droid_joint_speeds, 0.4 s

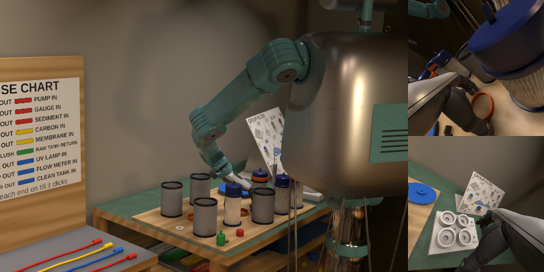R joints 16 15 -10 118 9 -93 16, 461 -225 248, 0 0 -100, 100 0 0, 96, tips 15 -12 123, 21 106 124, 4 106 125. L joints 45 30 -76 58 104 -57 -97, 396 169 26, 0 0 -100, 26 97 0, 77, tips 15 -1 124, 24 -92 125, 6 -93 126. Torso joints 487. Base. Camera -1206 910 658, 92 -34 -21, -34 -94 3

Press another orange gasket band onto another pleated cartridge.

[0.00, 0.00, 0.00, 0.00, 0.00, 0.00, 0.00, 0.00, 0.000, 0.000, 0.000, 0.000, 0.000, 0.000, 0.000, 0.000, 0.000, 0.00, -0.01, 0.00, -0.02, 0.00, 0.00, -0.01, 0.31, 0.001, -0.011, 0.000, 0.000, 0.017, -0.002, 0.000, 0.013, 0.000, 0.000, 0.000, 0.000, 0.000]
